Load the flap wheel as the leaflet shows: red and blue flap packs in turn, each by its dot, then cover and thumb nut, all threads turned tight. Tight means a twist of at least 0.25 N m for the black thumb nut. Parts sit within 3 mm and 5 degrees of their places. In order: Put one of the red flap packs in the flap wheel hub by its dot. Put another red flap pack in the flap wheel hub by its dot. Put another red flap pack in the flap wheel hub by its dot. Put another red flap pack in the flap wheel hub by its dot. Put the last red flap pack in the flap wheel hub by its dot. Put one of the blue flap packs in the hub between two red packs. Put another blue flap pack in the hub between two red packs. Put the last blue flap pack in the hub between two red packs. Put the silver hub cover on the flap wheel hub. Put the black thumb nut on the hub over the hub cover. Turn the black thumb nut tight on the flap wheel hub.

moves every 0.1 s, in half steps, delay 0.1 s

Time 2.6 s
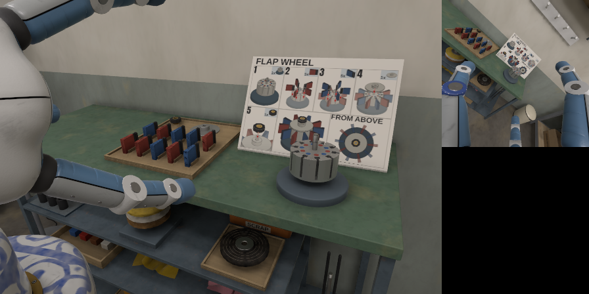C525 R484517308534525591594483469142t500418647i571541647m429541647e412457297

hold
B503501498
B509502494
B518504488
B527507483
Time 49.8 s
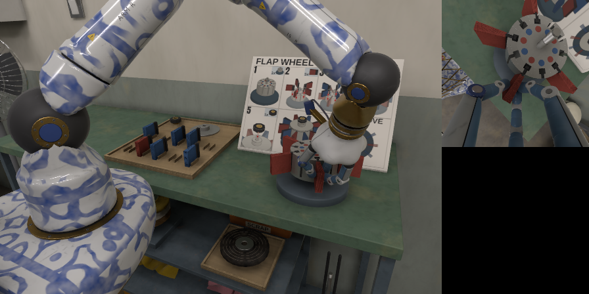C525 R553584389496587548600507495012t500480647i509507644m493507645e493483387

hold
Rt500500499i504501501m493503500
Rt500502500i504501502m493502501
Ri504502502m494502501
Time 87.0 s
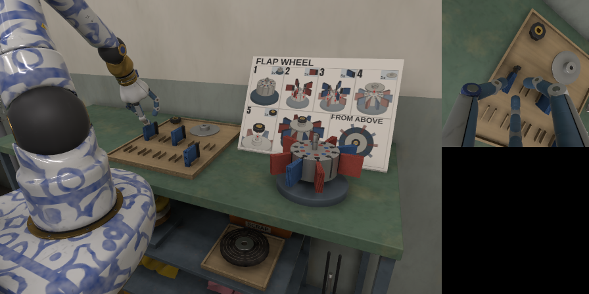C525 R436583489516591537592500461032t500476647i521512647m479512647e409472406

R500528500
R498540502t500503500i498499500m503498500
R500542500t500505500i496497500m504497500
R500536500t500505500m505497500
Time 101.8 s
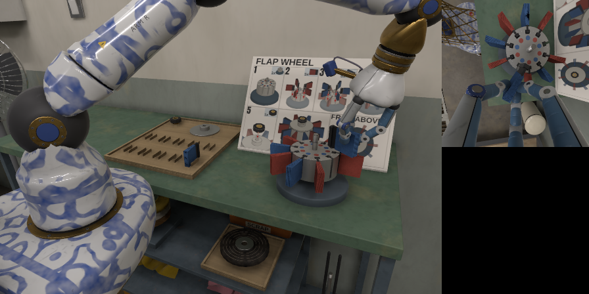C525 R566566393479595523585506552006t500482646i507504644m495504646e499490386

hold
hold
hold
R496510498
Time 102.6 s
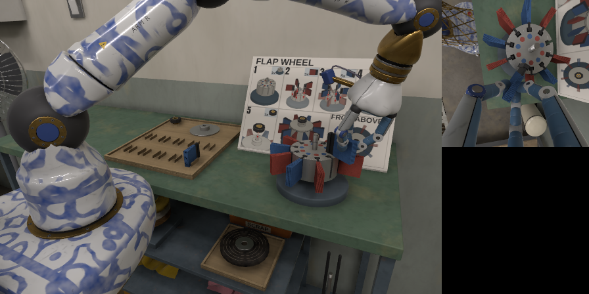C525 R565570392479595524585506552006t500482646i508504644m495504646e499490386

R500508500
R502506500t499516492i495493496m508486492
R504502502
R504502502
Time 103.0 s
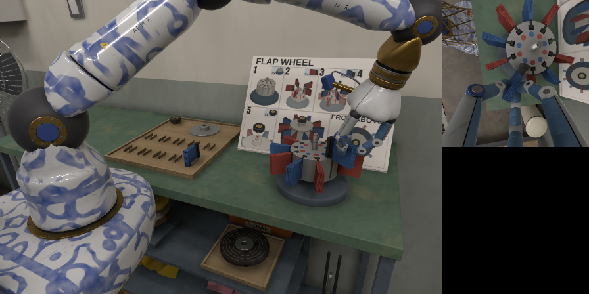C525 R566572392479595524585506552006t500482646i508504644m495504646e500491386

R504502502
R502504500
R498504500
R496506500
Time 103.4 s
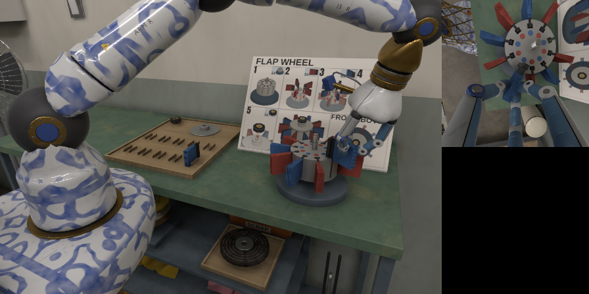C525 R566573393479595524585506552006t500482646i508504644m495504646e500492386

R496506500
R498504500
Rt499516492i496493496
hold
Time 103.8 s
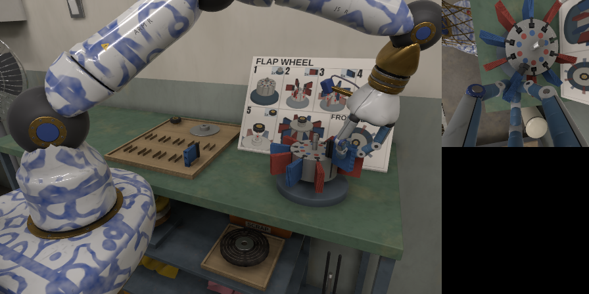C525 R565574393479595524585506552006t500482646i508504644m495504646e500491386

hold
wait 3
R498500500
hold
hold
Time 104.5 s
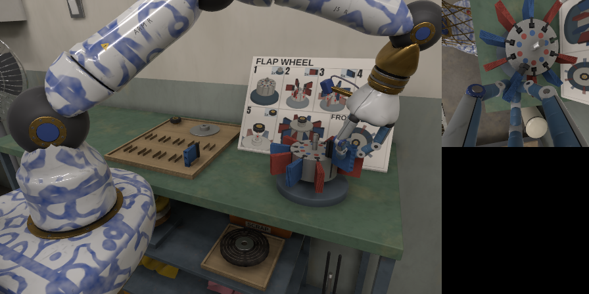C525 R565574393479595524585506552006t500482646i508504644m495504646e500491386

hold
R500504498
R500512498500502502500
R500522500i497492496m507487492
R500530500
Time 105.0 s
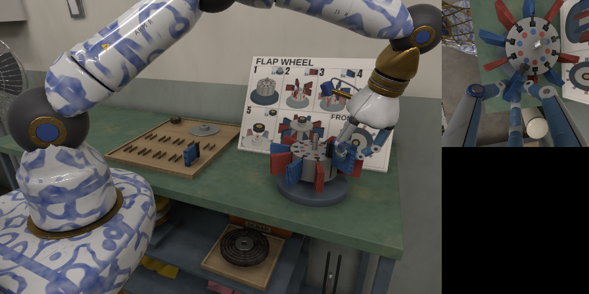C525 R565576392479595524586507551006t500482646i508504644m495504646e501492386

R500534500
R500534500t499513494i497495498m506490495
R500526500t500504498i499498499m502496498
R500516500t500499500i501500500m499500500
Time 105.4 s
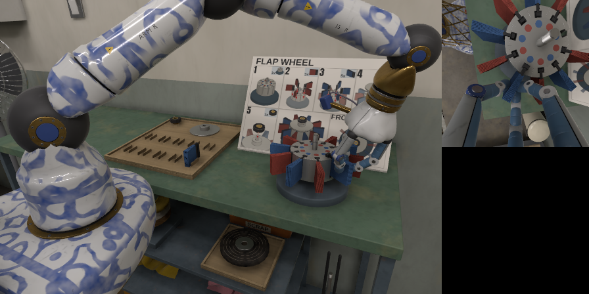C525 R565583392478595524586507551007t500482647i508504644m495505646e502495387

R500508500t500499500i501500500m499500500
Rt500499500i502501500m498501500
Rt500498500i502501500m498501500
Rt500497500i503501500m497501500
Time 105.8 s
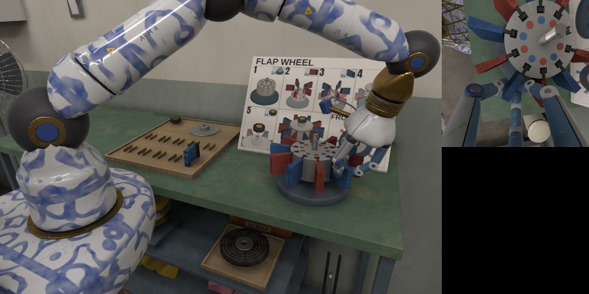C525 R565584392478595524586507551012t500479647i510505645m493506646e503495387

Rt500498499
Rt500500499i504502501m495502500
Rt500502500i504503501m492504500
Rt500503500i504503501
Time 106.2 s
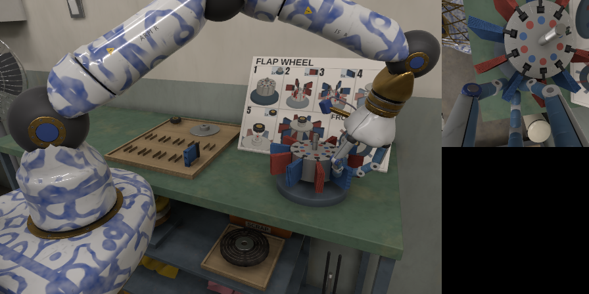C525 R565584392479595524586507551018t500478646i514507645m488508646e503495387

R498496500i503502501
R498486500t500502500
R498470500t500497501i504503501m495502501
R496442502498502500500t500495501i505503501m495502501
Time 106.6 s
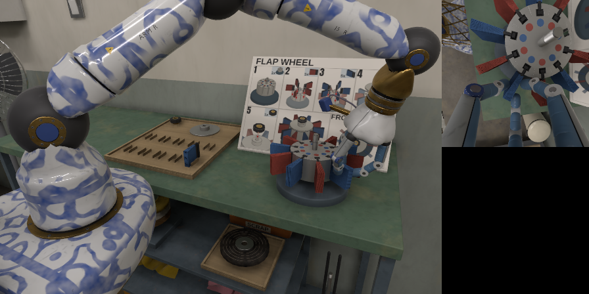C525 R565581392478595524586507551024t500480647i517510646m483510646e502494387

R487422507498504500500t500496500e471466507
R464426520496510500500m498501500
R436444535492516501500
R406468552488524501500
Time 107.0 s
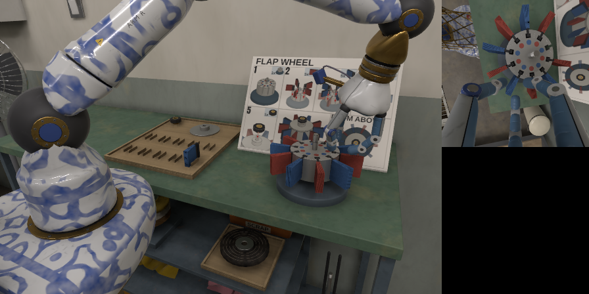C525 R558567396481596522589508544032t500476647i521512647m479512647e492483390

R386488562486530500500
R376498569486534498500
R376500569486534498500e383442517
R374500569486536498500e386452508
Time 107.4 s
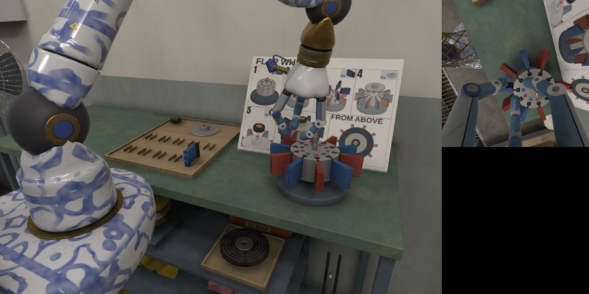C525 R534565409487598516597509521032t500476647i521512647m479512647e467468395

R376504569486536500500
R374512569486534498500
R376522569488534499500
R376540569488534497500
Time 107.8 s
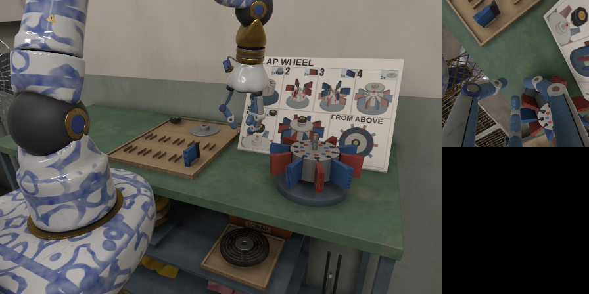C525 R507567423493599508600507495032t500476647i521512647m479512647e447461392

R378560569488534497500
R382570565491534495500e443512540
R395568559492532495500
R423552542494522495500
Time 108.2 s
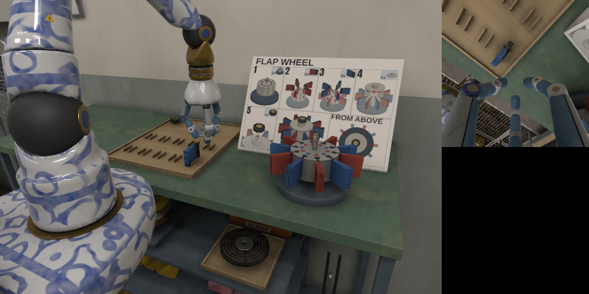C525 R483581436499600501596501471032t500476647i521512647m479512647e435463399

R451534525498514498500
R477514511
R494504503
hold
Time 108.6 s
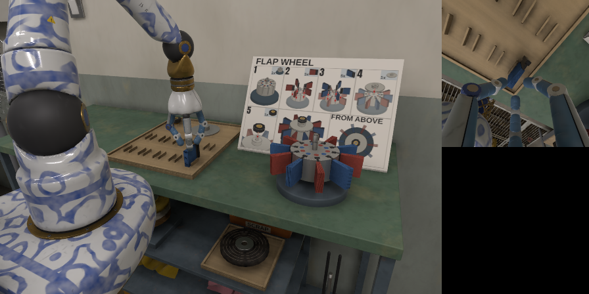C525 R477585439500600500594500465032t500476647i521512647m479512647e432465402

hold
hold
R502504502498504500500
R504512502498508500500t500503500i497498500m503498500
R504522502498508500500t500505500i495497500m504497500
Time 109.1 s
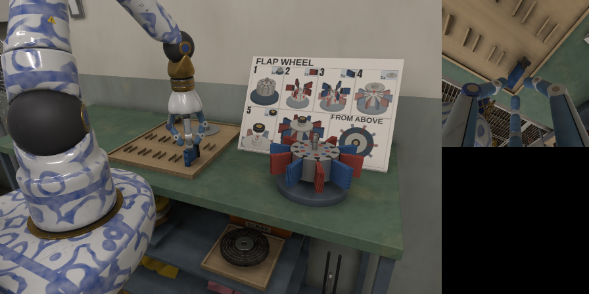C525 R477586440500600500593500463032t500476647i521512647m479512647e432466404

R502530500t500505500i495497500m504497500
R502528502500502500500t500505500i495497500m505497500
R500520500t500505500i495497500m505498500
R500510500t500505500i495497500m505498500
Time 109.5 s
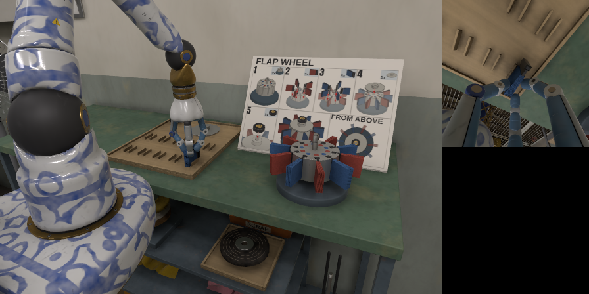C525 R477592440500600499592499460020t500482647i515509647m484509647e433468409

Rt500500499m505497500
Rt500499499i500500499m505496499
Rm505496499
Rm505496499
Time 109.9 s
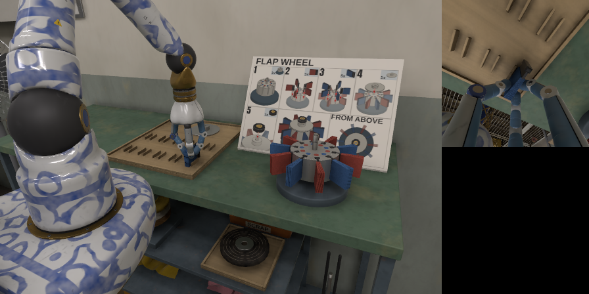C525 R477593440500600499592500460015t500481647i513508647m489507647e433468409

Ri498499499m501498499
Rt500507498i492495497m506495496
Rt500512495i486492493m512492492
Rt500514493i485491491m515490490
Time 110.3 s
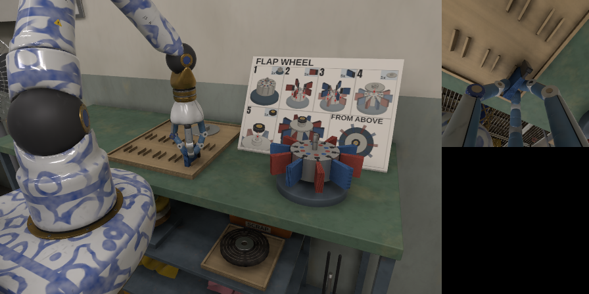C525 R477593440500600499592500460010t500482647i509506645m492506646e433468409

R500496500i490492493m512490491
R502482498500498500500t500514494i491492494m511489492
R506460499500492500500
R523432496500474500500t500513494i491491494
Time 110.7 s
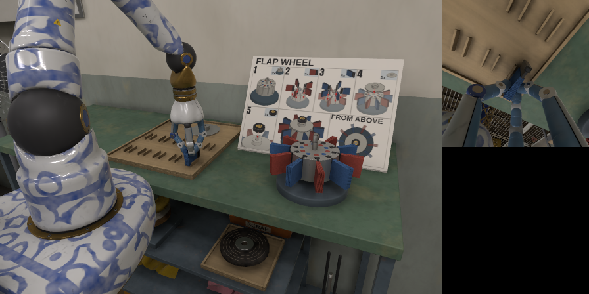C525 R477590440500600499592500461006t500483646i507505644m494506645e432467406

R541410494500450500500
R561404493498424500500
R576414490496404498500i492491494m510488492
R585440491496394498500
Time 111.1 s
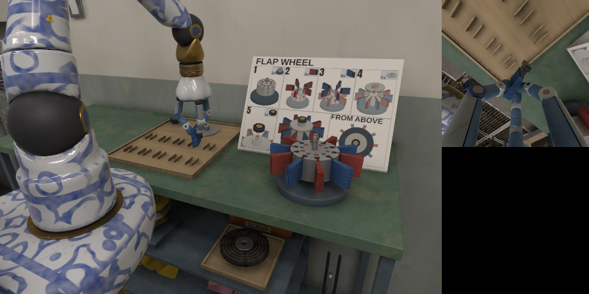C525 R487572439500600499600500502006t500483647i507505645m495505645e438461394

R587464492496392498500
R585484491496392498500t500514493m509488492
R585494491496390498500
R586498489496390498500
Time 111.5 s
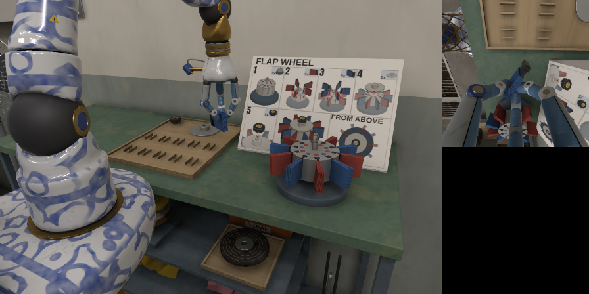C525 R505566437501600498569500573006t500482647i507505645m494505645e447463396

R586498489496392498500m508487492
R583498491496392500500
R583498491494392499500e553522514
R583498491494390497500i493491495e553524510
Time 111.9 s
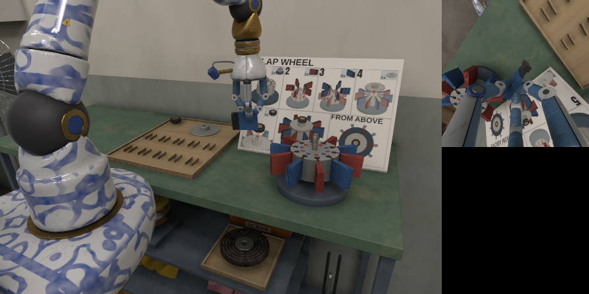C525 R522566436502600498497502600006t500482647i507505644m494505645e459467399

R583498491494390497500
R586498489494390499500i494491495m507487493
R583500491494392499500
R580500491494398499500
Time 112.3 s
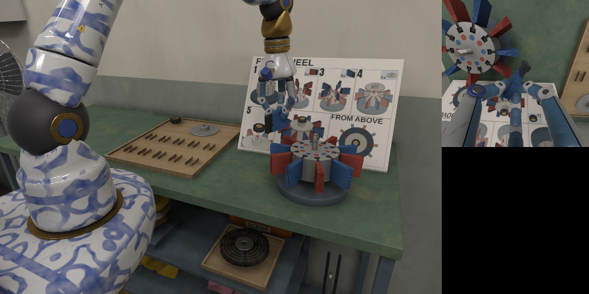C525 R540566434504600497426505568006t500482647i507504645m494504645e472473399

R569500492494408499500
R553502494496432500500
R532504498498458500500
R514502500498480498500t500516492i495491495m506487493
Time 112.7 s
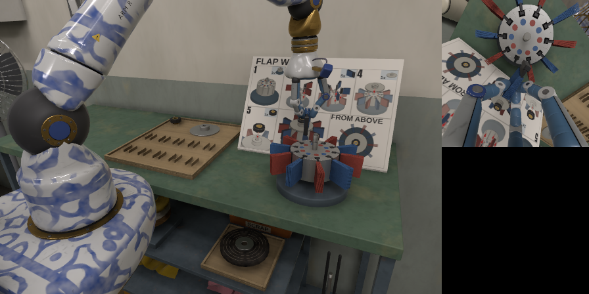C525 R554566432504600497401505516006t500482647i507504645m494504645e481479398

hold
hold
hold
hold
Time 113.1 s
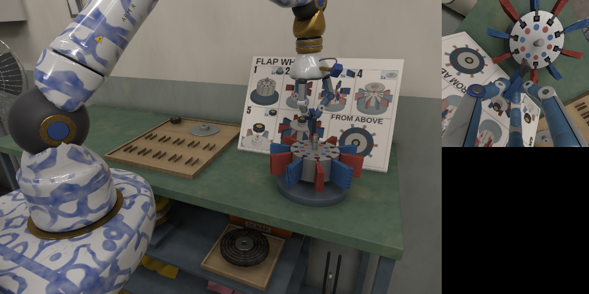C525 R555567432505600497401506511006t500482647i507504645m494504645e481479398

R500510502500498500500
R502518502i496491496
R502518502498498502500
R500514502
R500510502
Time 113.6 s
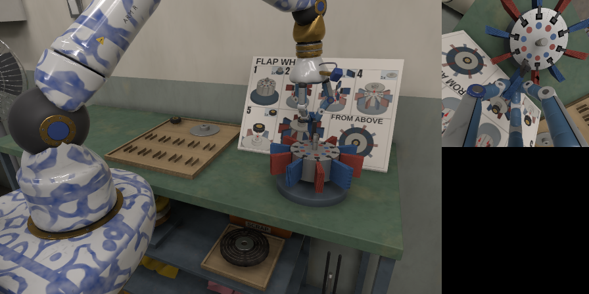C525 R555570432505600496401505509006t500482647i507504645m494504645e483480399

R500508500
R498504500i497490496m506488494
R496504500
R494502501
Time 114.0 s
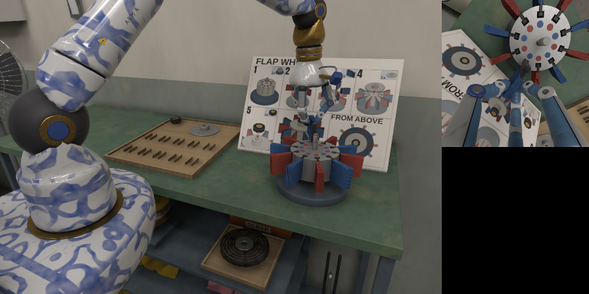C525 R555571433505600496401505509006t500482647i507504645m494504645e483480399

R496504502
hold
R502504498
R504506498
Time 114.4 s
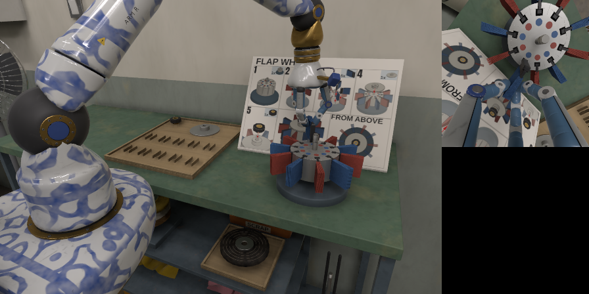C525 R554572433505600496401505509006t500482647i507504645m494504645e483480399

R504508498
Rt500517491
hold
R500500500
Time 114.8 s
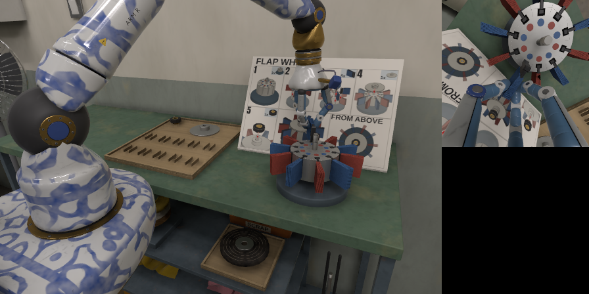C525 R554573433505600496401505509006t500482647i507504645m494504645e483481399

hold
hold
R500504498502500500500
R500510498506500501500
R498520498
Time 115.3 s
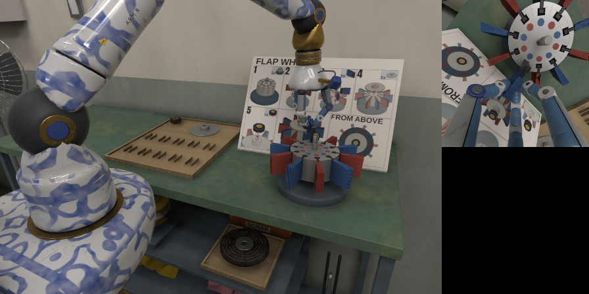C525 R555574432504600497401505509006t500482647i507504645m494504645e484481399

R500528498504500500500
R500534500
R500534500t500513494i497495497m506493496
R500526500t500504498i499497499m502497499e503510512
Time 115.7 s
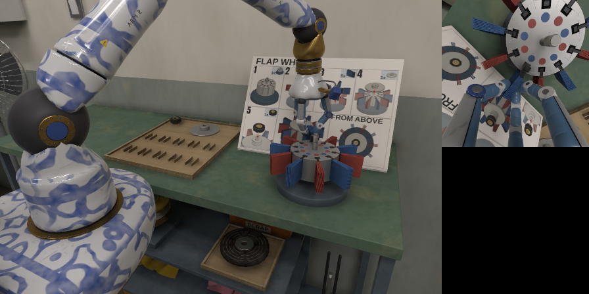C525 R554580432504600499401504510006t500482647i507504645m494504645e485483399

R500516500t500499500i501500500m499500500e499506510
R500508500t500499500i501500500
Rt500499500i502501500m498501500
Rt500498500i502501500m497501500
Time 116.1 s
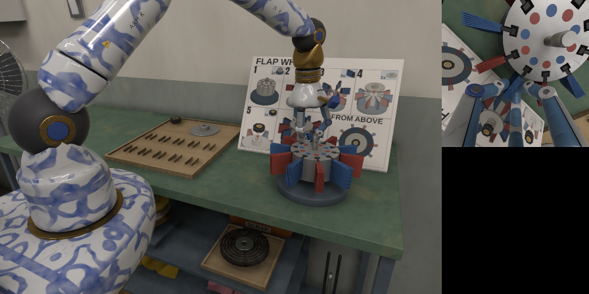C525 R554583432504600499401504510010t500480647i508505645m493505646e485483400

Rt500497500i503501500m496501500
hold
Rt500500499i505503500m495502500
Rt500502499i505503501m494503500
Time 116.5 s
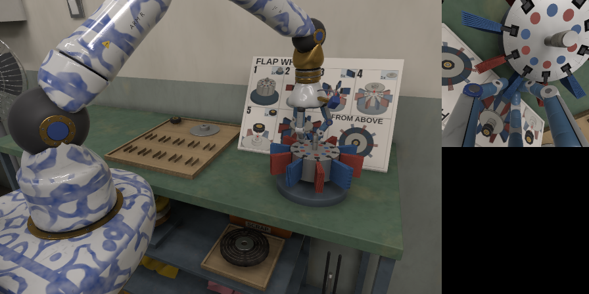C525 R554583432504600499401504510016t500477647i511506645m490506646e485483400

Rt500504500m495503501
R500498500i505502502
R500488500
R498472500i505502502
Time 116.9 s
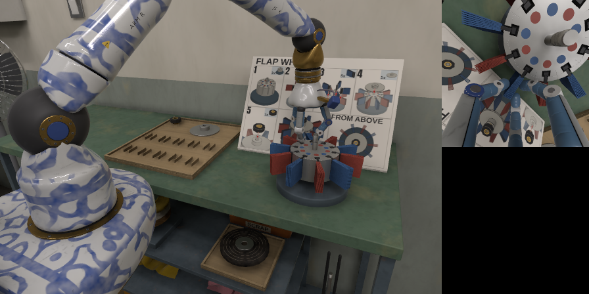C525 R554583432504600499401504510020t500480647i514509646m484509647e485483400

R494446503i503501501
R487424511t500498500i502501500m498501500
R468410531t500492500i506503500m493504500
R448410551t500489500i508505500m490506500
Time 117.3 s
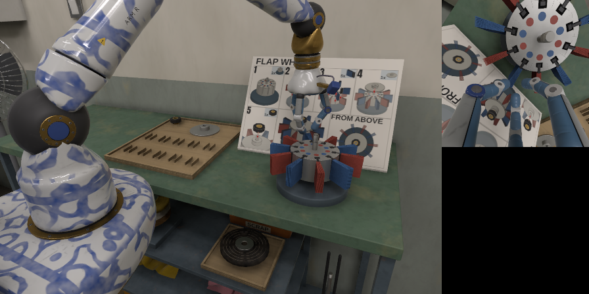C525 R552571434504600499401504510025t500480647i518510647m483510647e480478398

R428428572500498502500
R416452585
R409474593500498504500m498501500
R407490592502498504500
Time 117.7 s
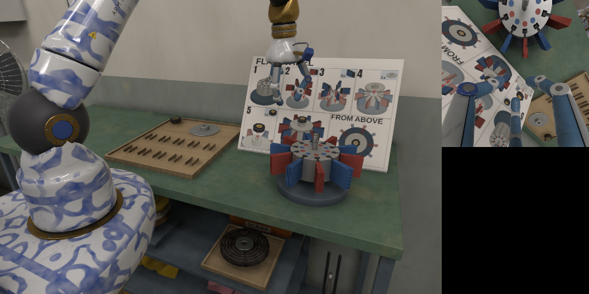C525 R537557450504600499400504509044t500470647i526515647m474515647e470474402

R407500592502496502500
R407504594
R409518595500498502500e469514545
R409536593502498504500e472522551
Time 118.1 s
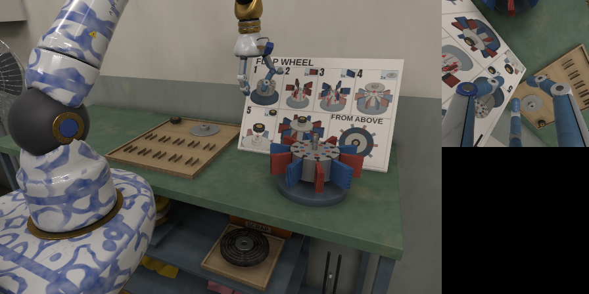C525 R517557469503600499400503507044t500470647i526515647m474515647e463475409

R409560593502496504500
R409578593
R411590593502498502500
R414594589504498502500
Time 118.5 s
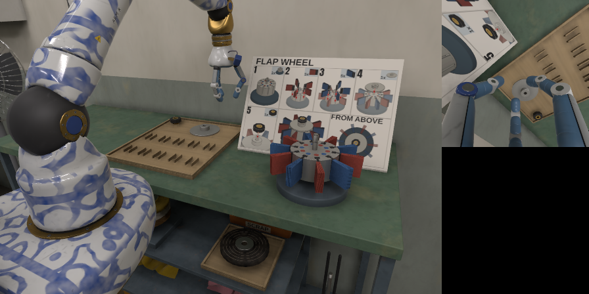C525 R497571488501600499400501505044t500469647i526515647m474515647e459484422

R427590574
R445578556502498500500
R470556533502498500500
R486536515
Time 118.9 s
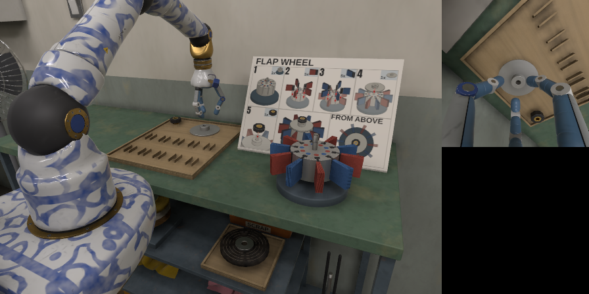C525 R483589502500600499400500504044t500470647i526515647m474515647e456495432

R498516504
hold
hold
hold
